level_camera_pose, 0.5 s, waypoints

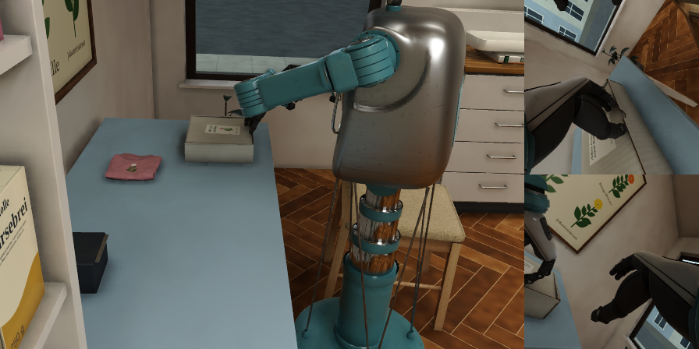R 124 528 1776, -73 62 30, -57 -79 24, 78, tips 15 0 124, 21 93 125, 4 93 125. L -7 632 1652, -31 95 1, 12 5 -99, 39, tips 16 -20 124, 21 -74 126, 4 -74 125. Base. Camera 710, 2 44 90, 100 -5 0
R531632694427562530443421524078t500500500i500500500m500500500 L498658663469595501512505401039t500500500i500500500m500500500 B500500500

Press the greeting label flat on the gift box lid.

L501658663469595501512505401040t501501500i500501500
